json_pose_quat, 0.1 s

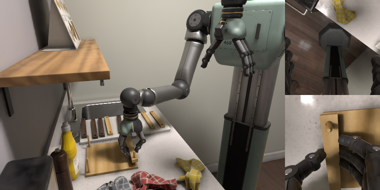R 574 -216 961, 0 0 -100, 86 -52 0, 18, tips 0 -19 144, 23 17 147, 0 17 147, -23 17 147. L 406 64 1327, 0 0 -100, 0 -100 0, 126, tips 0 76 145, 23 -74 147, 0 -74 147, -23 -74 147. Base. Camera 1057 343 1465, -66 -67 -33, -71 70 -1
{"right": {"position": [0.574, -0.216, 0.961], "rotation": [0.001, -0.871, -0.492, 0.000], "gripper": 0.018, "thumb": [0.000, -0.019, 0.144], "index": [0.023, 0.017, 0.147], "middle": [0.000, 0.017, 0.147], "ring": [-0.023, 0.017, 0.147]}, "left": {"position": [0.406, 0.064, 1.327], "rotation": [0.001, -1.000, 0.000, 0.001], "gripper": 0.126, "thumb": [0.000, 0.076, 0.145], "index": [0.023, -0.074, 0.147], "middle": [0.000, -0.074, 0.147], "ring": [-0.023, -0.074, 0.147]}, "base": [0.000, 0.000, 0.000]}

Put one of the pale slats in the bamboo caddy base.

{"right": {"position": [0.575, -0.215, 0.953], "rotation": [0.001, -0.870, -0.492, 0.000], "gripper": 0.003, "thumb": [0.000, 0.007, 0.132], "index": [0.023, 0.001, 0.141], "middle": [0.000, 0.001, 0.141], "ring": [-0.023, 0.001, 0.141]}}
